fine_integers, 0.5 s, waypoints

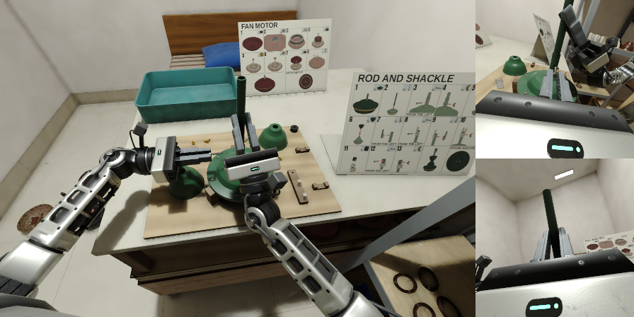R 453 53 251, 70 32 64, 42 -91 -1, 17. L 431 136 151, 28 -96 0, -96 -28 0, 9. Base. Head 8 49. Camera 117 11 512, 65 10 -75, 15 -99 0
45308,5325,25070,-11571,-2488,-24760,1707,43092,13586,15068,14156,-10621,14113,907,0,0,0,1458,8510

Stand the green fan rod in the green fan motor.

45310,5302,23973,-11566,-2455,-24750,0,43079,13591,15076,14153,-10621,14115,7,-1,-1,0,1437,8504
